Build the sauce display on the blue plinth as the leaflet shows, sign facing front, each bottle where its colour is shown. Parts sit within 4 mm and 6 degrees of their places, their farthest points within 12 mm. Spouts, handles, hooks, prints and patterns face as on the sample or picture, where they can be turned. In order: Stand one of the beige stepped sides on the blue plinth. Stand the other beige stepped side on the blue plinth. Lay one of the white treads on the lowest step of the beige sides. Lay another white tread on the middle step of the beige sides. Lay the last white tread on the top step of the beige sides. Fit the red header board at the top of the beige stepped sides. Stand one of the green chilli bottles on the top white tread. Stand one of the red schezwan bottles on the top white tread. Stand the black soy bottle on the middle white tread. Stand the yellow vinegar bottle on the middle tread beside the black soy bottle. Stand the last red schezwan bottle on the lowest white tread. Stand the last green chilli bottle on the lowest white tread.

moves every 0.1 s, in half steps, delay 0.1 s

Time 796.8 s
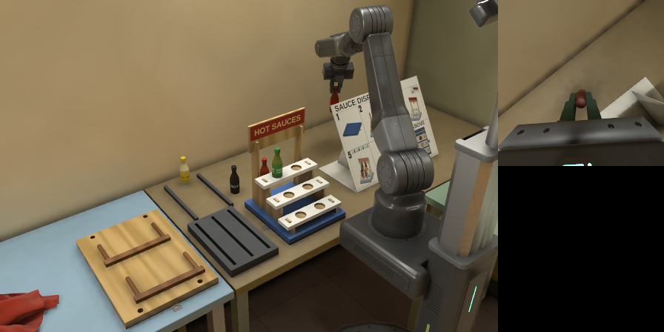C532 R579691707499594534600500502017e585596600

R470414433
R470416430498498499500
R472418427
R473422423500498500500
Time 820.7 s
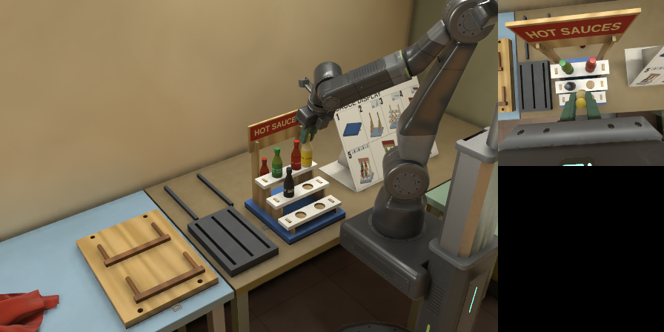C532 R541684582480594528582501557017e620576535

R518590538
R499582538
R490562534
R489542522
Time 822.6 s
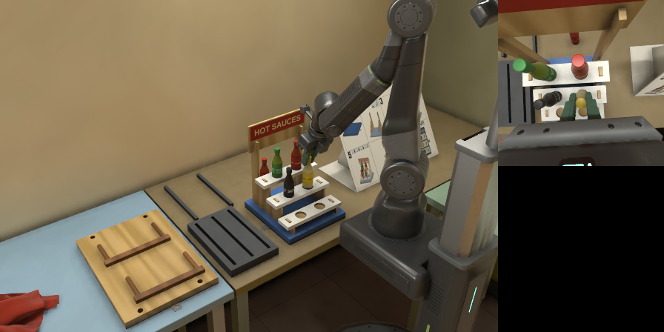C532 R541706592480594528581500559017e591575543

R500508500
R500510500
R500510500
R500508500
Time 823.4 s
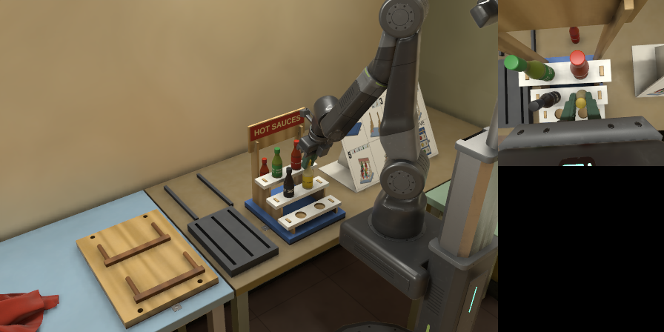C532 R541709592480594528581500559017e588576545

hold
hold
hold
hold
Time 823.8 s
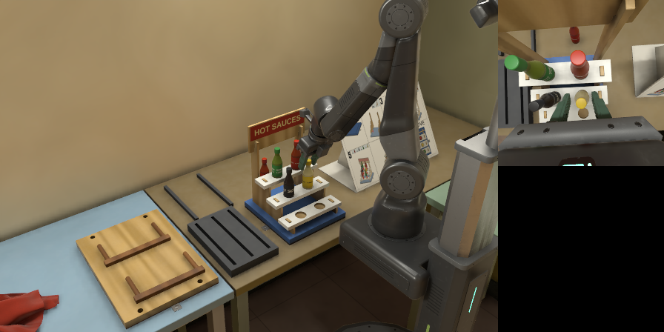C532 R541709592480594528581500559040e588576545

hold
R508470494
R514440486
R512420486
R503410497
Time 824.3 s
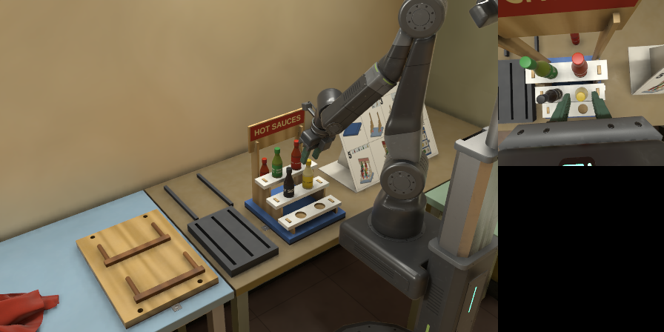C532 R543701590479594528581500559040e598575540

R486404517
R472404534
R462410549
R454418558500500497503
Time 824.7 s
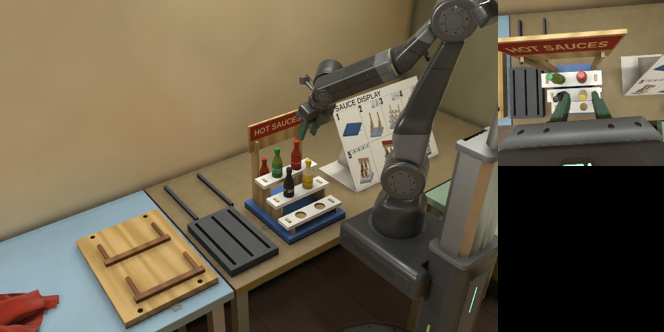C532 R538677596479594528581500559040e614575533

R446430565497496495500
R441444568494492492500
R438466571491490490500
R440492569487490487500
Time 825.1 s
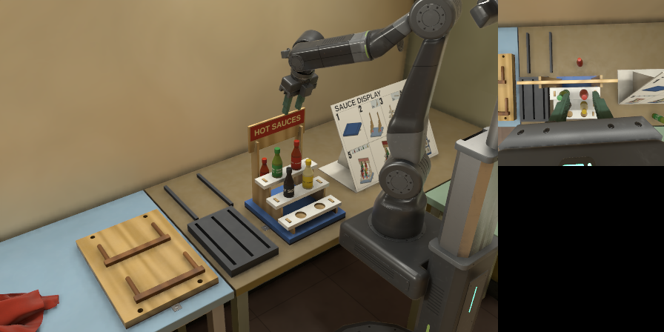C532 R527666608483596523578499562043e604575537

R442522564487488484500
R447546557486486483503
R456570549484486484500
R464588543484486484500
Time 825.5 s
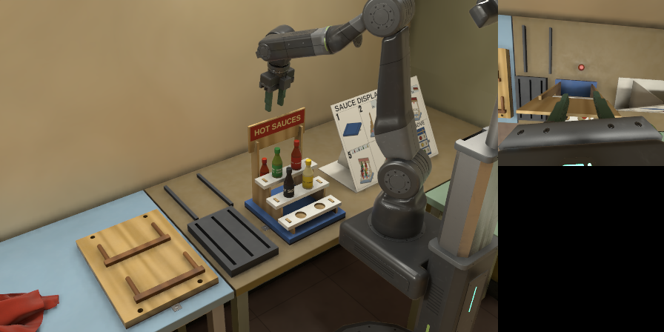C532 R515672622493599511572497570046e582577552

R472596537486486483500
R477600530486486483500
R482602524486486483500
R486602520484486484500
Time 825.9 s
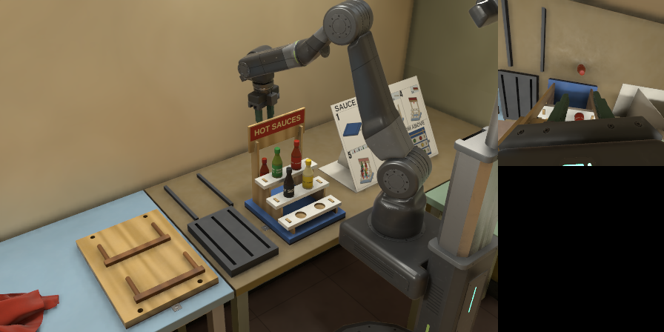C532 R508694630505600499564497577046e561587568

R490600518484486484500
R493596515486488483500
R497582510489490485500
R502562504492492491500
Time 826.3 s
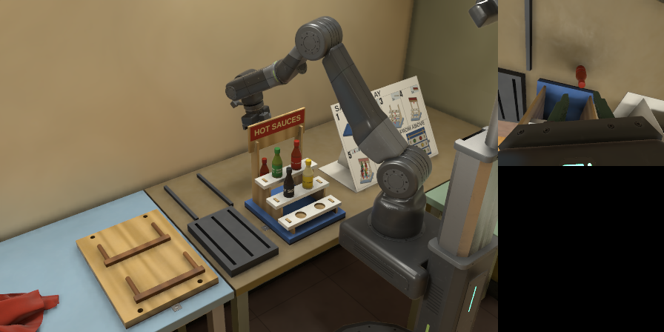C532 R506717634520597488555499584046e542605584

R504532501495496496500
hold
hold
hold
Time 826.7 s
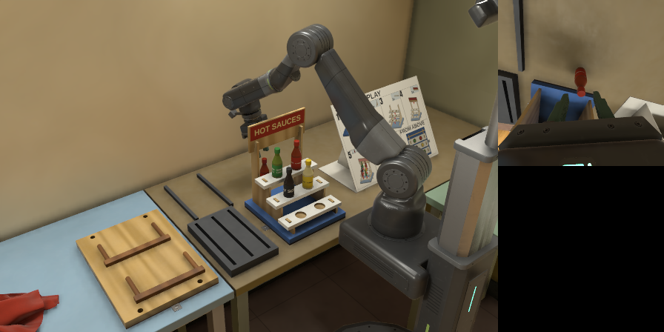C532 R506722634522597486553500585046e540608586

hold
R504498498
hold
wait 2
R507522495
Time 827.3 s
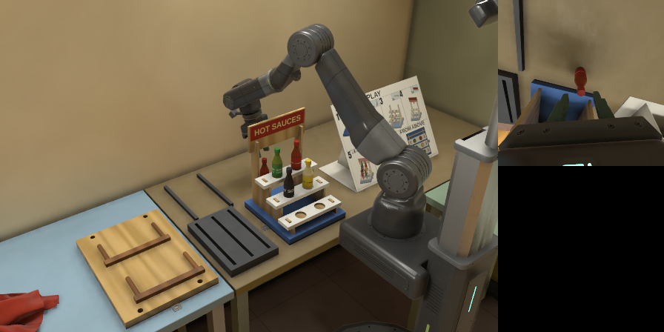C532 R506721634522597486553500585046e540608586

R512546492500500500484
R515552492
R512538495
R508520496
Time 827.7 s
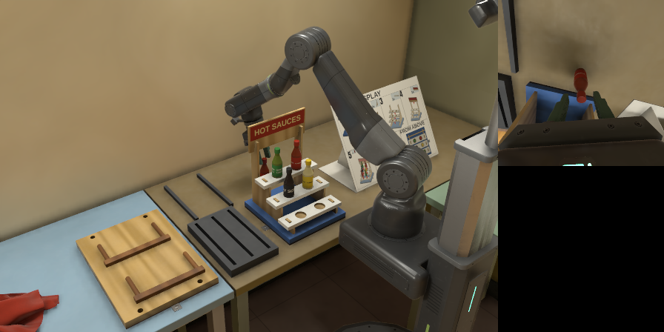C532 R508729633522597486553500585041e538610587

hold
hold
R501498498500498500470
hold
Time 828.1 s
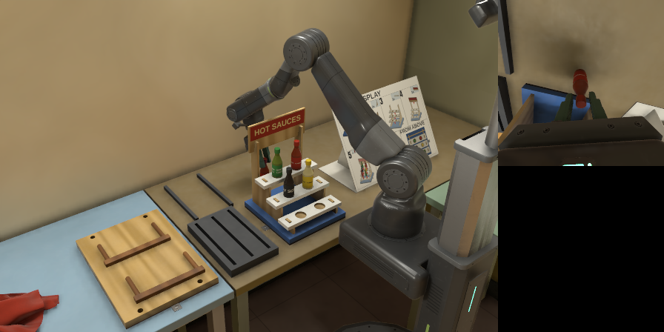C532 R509732632522597486553500585030e537611588

hold
hold
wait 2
R498468496500496500500
R491436490500492500500
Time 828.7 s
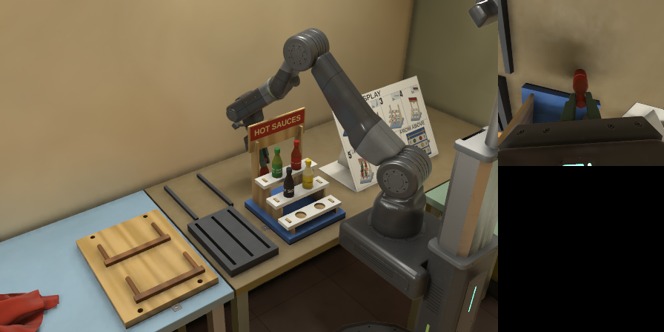C532 R509732632523596486552500585017e537611588

R476418475502488501500
R462418461500484500500
R450424448500482500500
R443432440500482500500
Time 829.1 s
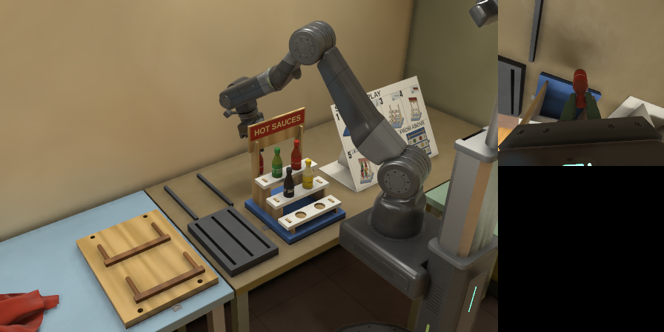C532 R500713624524597490542499591017e540603577

R443440431500482500500
R444444427499482502500
R449448421499482502500
R458450416500484500500
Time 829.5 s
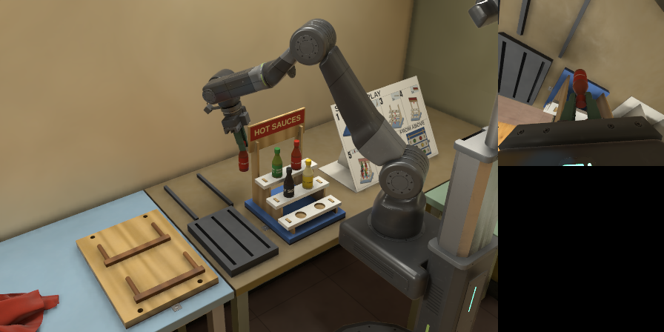C532 R489702611525597493530500595017e540600569

R473450410498484499500
R489450407498482499500
R513456407500482500500
R536462407499484502500
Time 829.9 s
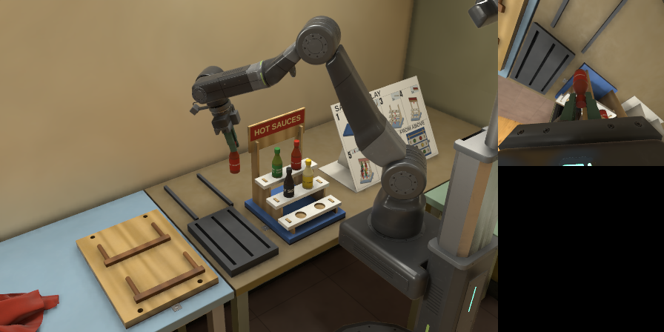C532 R484692591526596496517499598017e542595557

R559474417499488502500
R574488426500492500500
R587506437
R593520447
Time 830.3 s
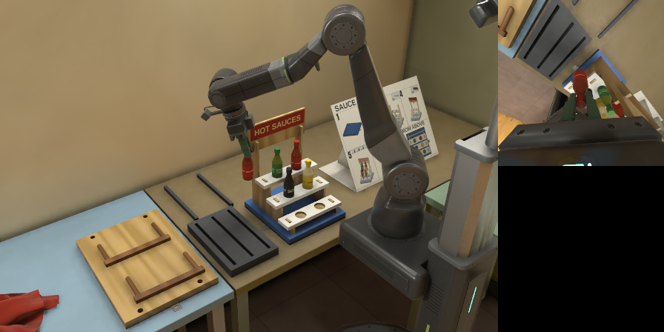C532 R499688572526597498509499600017e559584545

R596532460
R595542470
R593550479
R590556486
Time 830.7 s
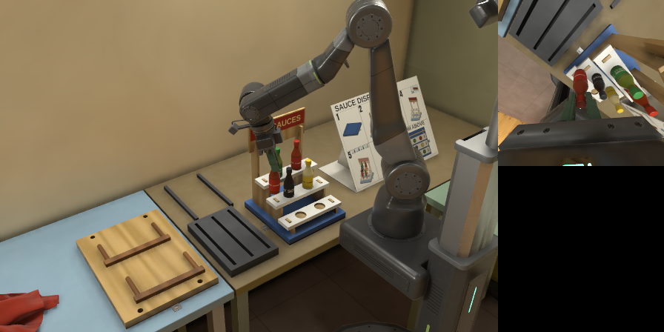C532 R520698565526597498509499600017e570580542

R583564494
R572566500
R548560508
R525548513
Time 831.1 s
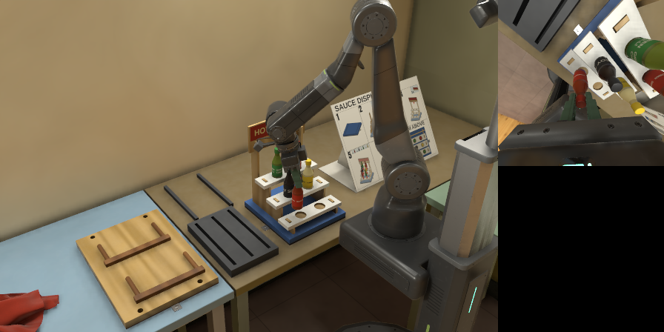C532 R534710564526597498510500600017e570579543

R509526510
hold
hold
R501500498
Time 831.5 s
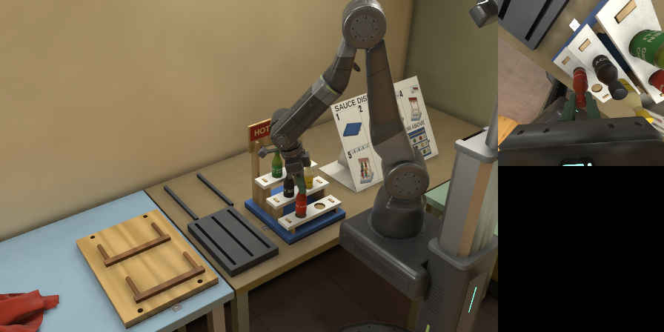C532 R536715566526597498510499600017e566581544

R500504500
R500508500499500502500
R500510500
R501508498
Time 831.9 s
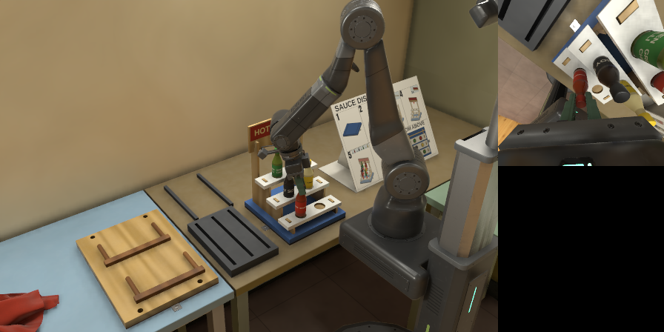C532 R536717566525597498509500600017e564582544

R500508500
R502508501
R502508501
R503508500
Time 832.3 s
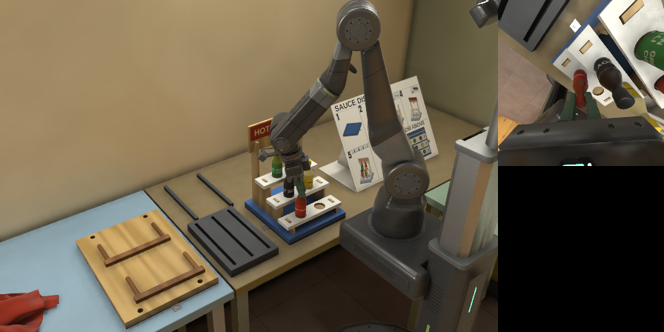C532 R535719566525597498510500600017e562582545

hold
hold
R500500500
hold
R502500501500500500523
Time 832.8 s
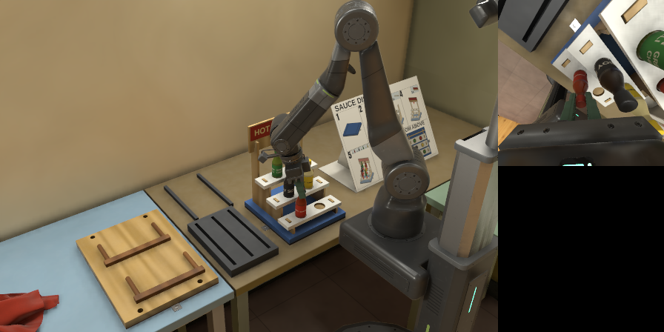C532 R535720566526597498509500600017e561583545

hold
hold
hold
hold
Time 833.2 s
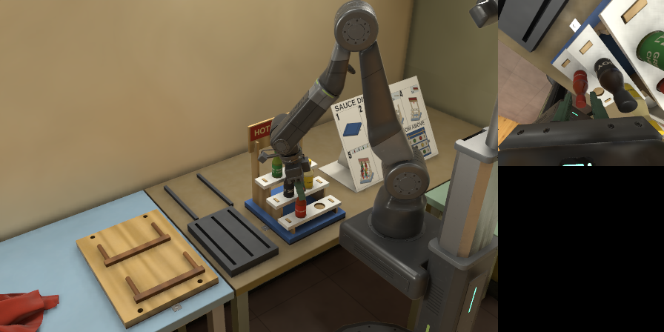C532 R536720566526597498510500600040e561583545

hold
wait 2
R494470501
R489444501
R495438506
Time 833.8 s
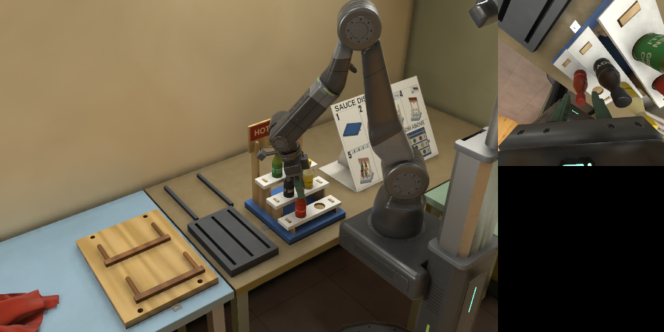C532 R534715566526597498510500600040e563582544

R510448513
R533464523499500502500
R557478532499498504500
R576492543501498508500
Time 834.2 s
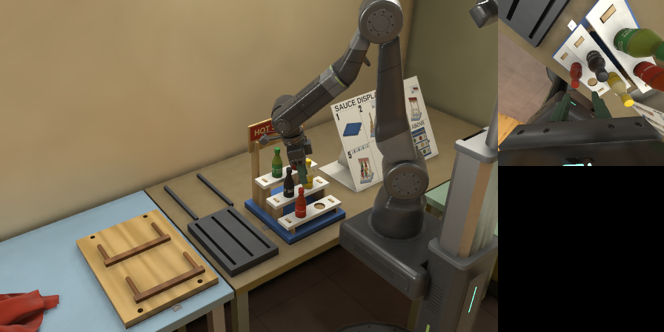C532 R540705571524597497509501600040e578577544

R590502549503496513500
R595510548501496514500
R595514548501496514503
R596516551501496514500
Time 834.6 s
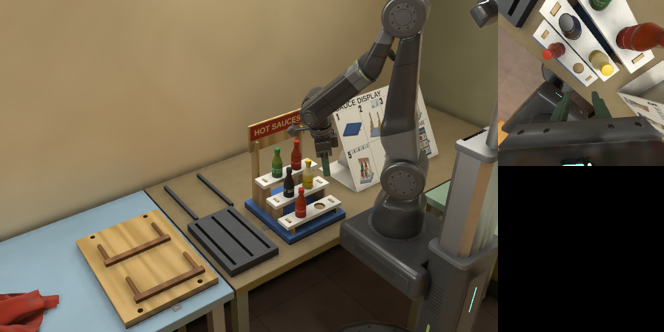C532 R557707580515599498507501600040e589576544

R594518552501494514500
R593516551501494514500
R593514551503496513504
R594512552503496513500
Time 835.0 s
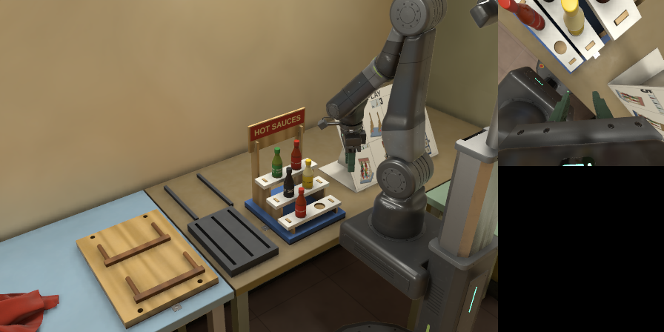C532 R580710592503600498503501600044e597575545

R594512555503496513500
R593510557501496514500
R594510555501496514500
R594510555503494513500
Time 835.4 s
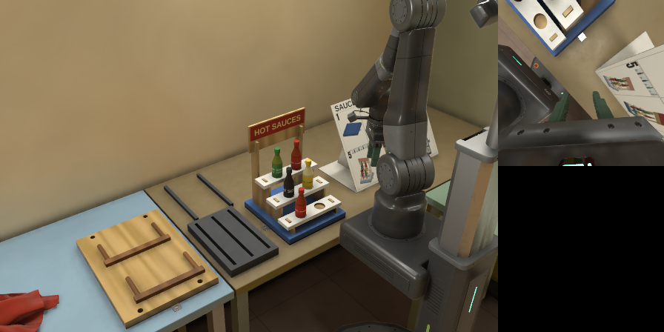C532 R598712602492600499500501600044e598576551

R593510554501494511500
R593510554499496510500
R596510554501498508500
R596512554
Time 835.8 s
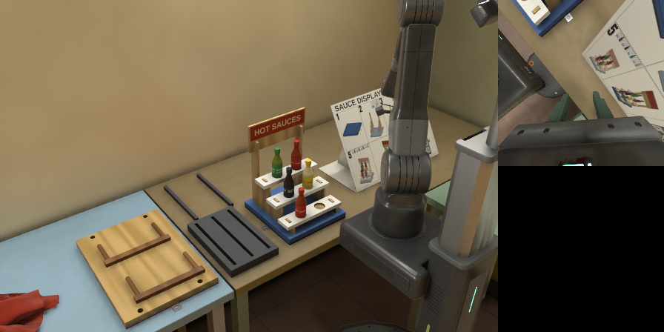C532 R621715615482598499496500600044e607579570

R596514554
R591516550
R581518544
R558520533
